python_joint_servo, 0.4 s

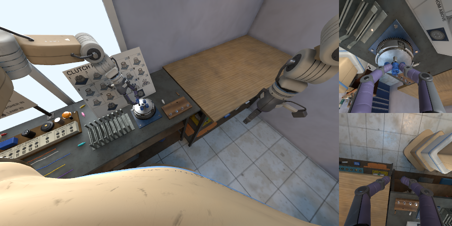R joints 108 41 -104 114 -83 12 27, 360 -281 1029, -1 -1 -100, -71 71 0, 24, tips 0 -21 146, 0 20 147. L joints 93 37 -113 78 -55 21 -45, 457 250 932, 0 -34 -94, 100 0 0, 13, tips 0 15 146, 0 -15 146. Torso joints 573. Base. Head 8 57. Camera 87 10 1428, 53 8 -84, 14 -99 0
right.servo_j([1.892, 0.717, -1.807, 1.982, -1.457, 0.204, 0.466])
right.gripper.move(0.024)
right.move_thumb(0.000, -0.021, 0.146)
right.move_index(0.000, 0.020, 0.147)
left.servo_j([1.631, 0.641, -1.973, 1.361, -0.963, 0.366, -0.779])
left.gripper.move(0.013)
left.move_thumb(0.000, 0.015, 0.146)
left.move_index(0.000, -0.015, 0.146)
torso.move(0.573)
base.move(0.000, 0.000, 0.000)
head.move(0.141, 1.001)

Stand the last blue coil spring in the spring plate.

left.servo_j([1.612, 0.631, -1.976, 1.341, -0.949, 0.363, -0.787])
left.gripper.move(0.000)
left.move_thumb(0.000, 0.010, 0.145)
left.move_index(0.000, -0.009, 0.145)
